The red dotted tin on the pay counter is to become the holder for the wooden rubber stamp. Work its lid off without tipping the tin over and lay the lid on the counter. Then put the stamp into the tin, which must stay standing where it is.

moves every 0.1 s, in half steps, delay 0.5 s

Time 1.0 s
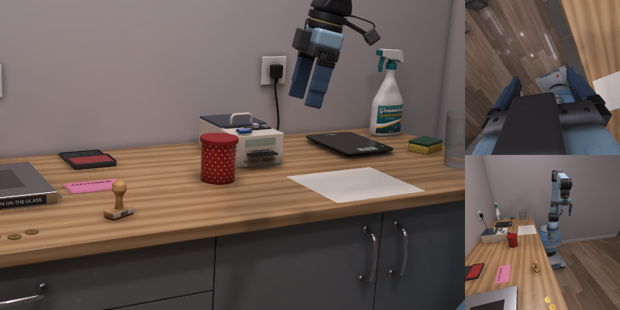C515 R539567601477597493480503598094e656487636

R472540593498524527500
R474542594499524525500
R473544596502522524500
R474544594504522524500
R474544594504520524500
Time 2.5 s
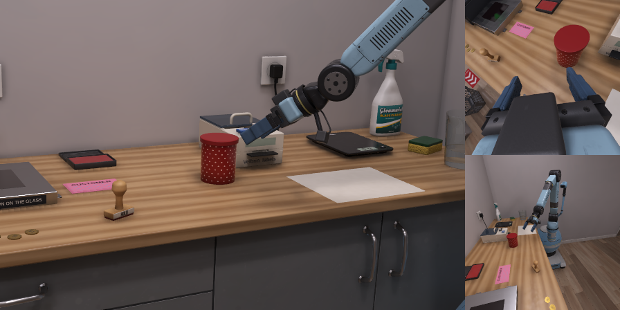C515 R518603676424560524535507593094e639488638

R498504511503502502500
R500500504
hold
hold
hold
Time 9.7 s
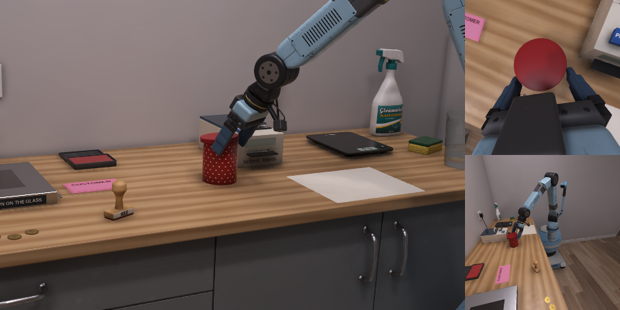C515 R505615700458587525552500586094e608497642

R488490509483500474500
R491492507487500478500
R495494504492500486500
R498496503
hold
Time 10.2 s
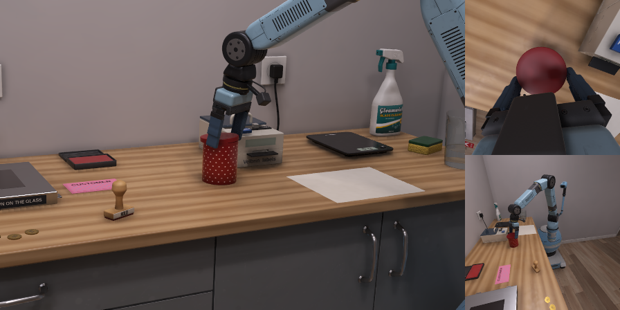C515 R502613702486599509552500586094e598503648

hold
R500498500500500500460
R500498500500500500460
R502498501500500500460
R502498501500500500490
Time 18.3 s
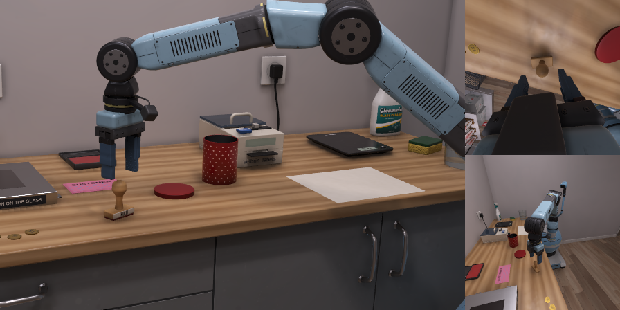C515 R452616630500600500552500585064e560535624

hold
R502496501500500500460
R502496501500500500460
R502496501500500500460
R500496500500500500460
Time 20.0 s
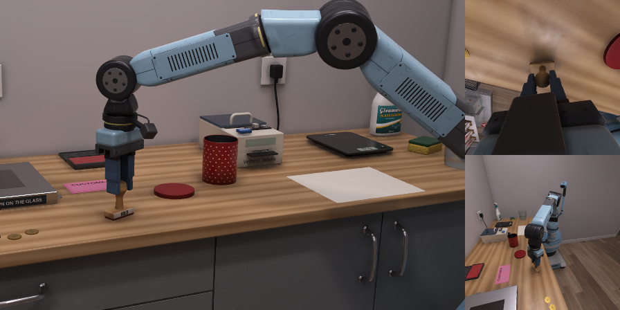C515 R451623630500600500551500586030e559536624

R544426566
R553448579
R557462588
R559472592
R560476590
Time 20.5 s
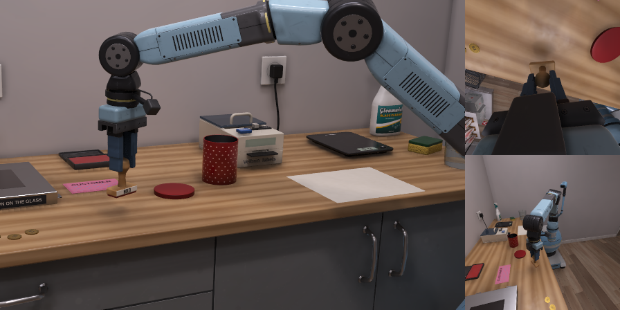C515 R453609632500600500551500586030e563531625

R560476590500500500500
R560476590
R562480591
R562484591
R561488593
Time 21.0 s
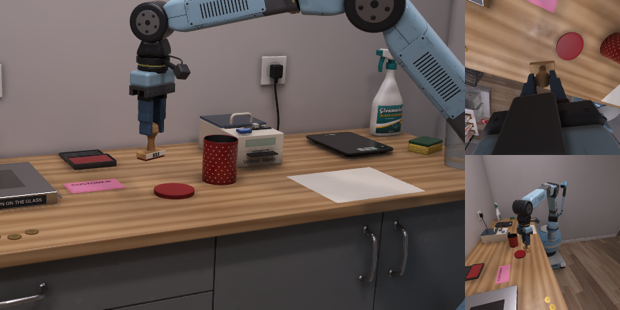C515 R467596653500600500551500586030e574519634

R559492592
R559496589
R554500581
R547500570
R532500547
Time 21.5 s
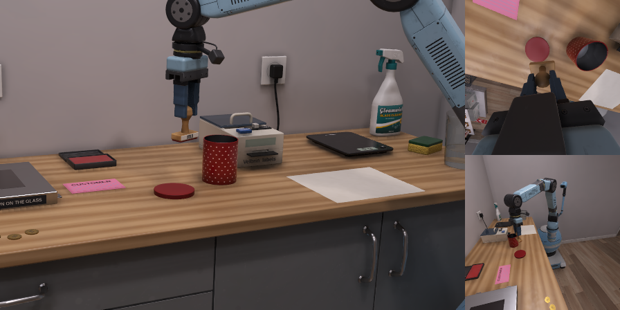C515 R483592677500600499551501586030e586510642

R520500526
R509498512
R505496508
R502496504
hold
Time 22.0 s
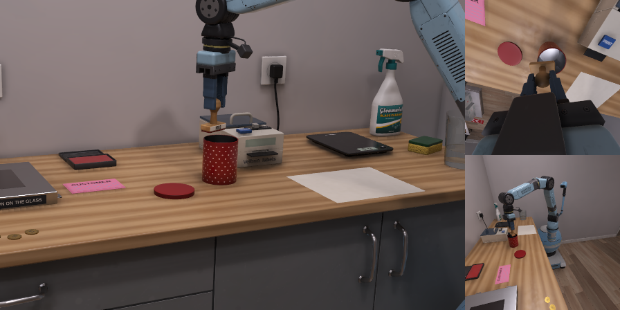C515 R497591699500600499551501586030e593506650

hold
hold
R504506498
R505520496
R504538498
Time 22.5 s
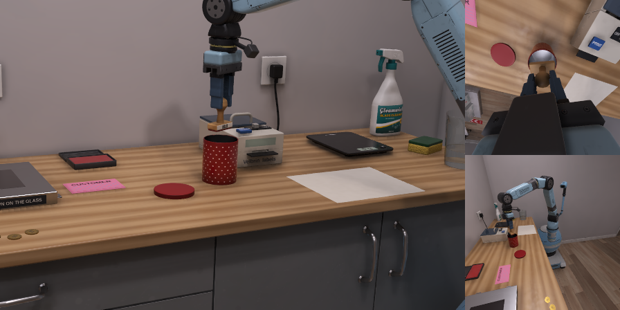C515 R500592703500600500551500586030e594505651

R503554499500502500500
R502564501
R500568500
R500568500
R503564499
R502552501
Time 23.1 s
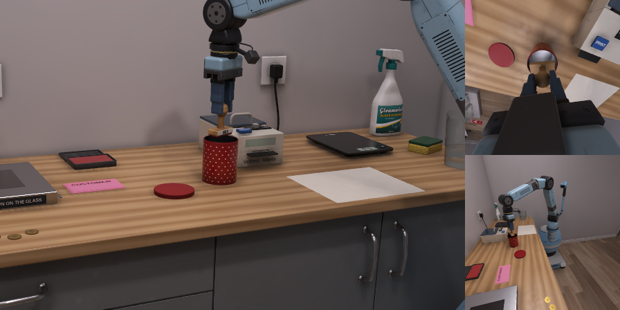C515 R500596703500600500551500586030e593506651

R500538500
R500526500
R503520499502500501510
R502510501500500500505
hold
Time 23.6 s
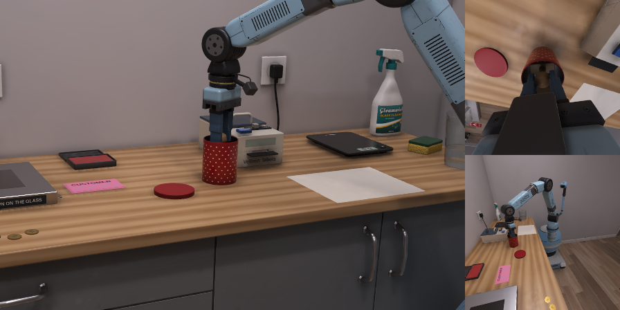C515 R500615703500600500552500585030e588509652

hold
hold
hold
hold
hold
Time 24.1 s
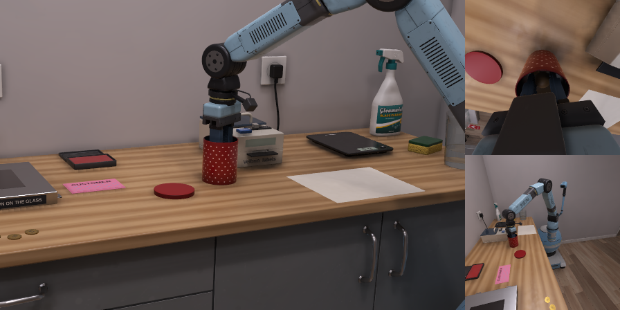C515 R500622702500600500552500585031e585511653

R501486498
R503470499
R502448501
R501432503500500500513
R500418500
R500412500500500500540
R502414501500500500539
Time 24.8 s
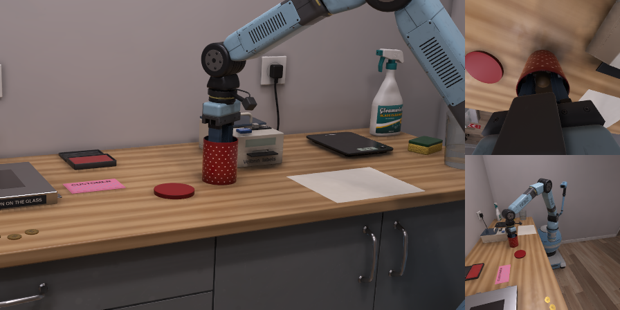C515 R500621702500600500552500585035e585511653

R502418501500500500540
R502438501500500500533
R502462501
R502482501
hold
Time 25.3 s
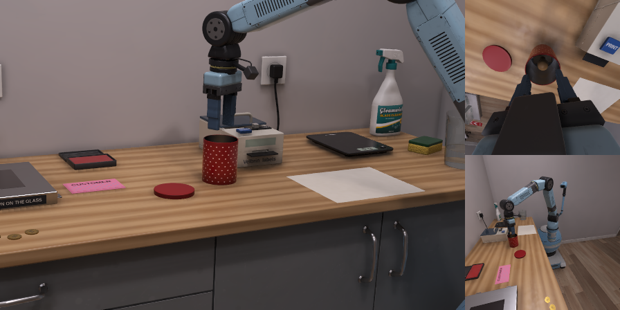C515 R500602702500600500552500585057e591507651

hold
hold
hold
hold
hold
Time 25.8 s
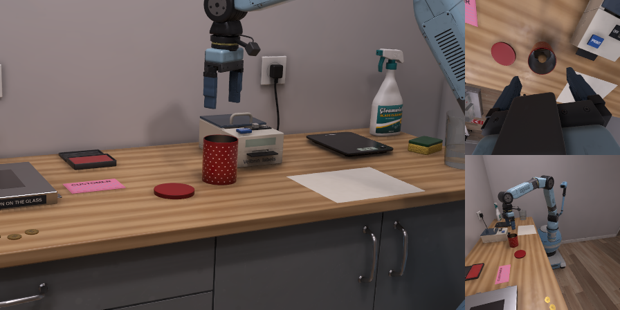C515 R500590703500600500552500585094e595505651

hold
hold
hold
hold
hold
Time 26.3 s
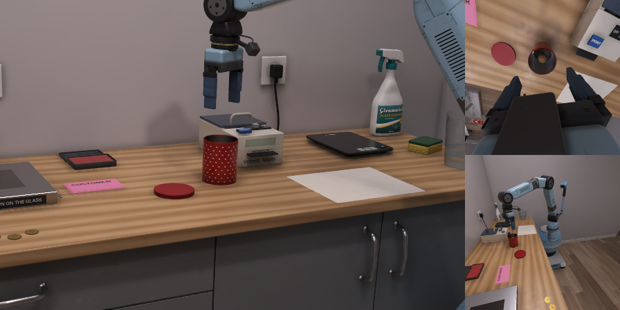C515 R500590702500600500552500585094e595505651

hold
hold
hold
hold
hold
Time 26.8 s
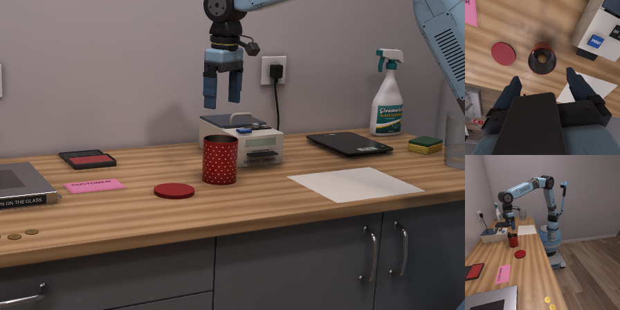C515 R500590702500600500552500585094e595505651

done
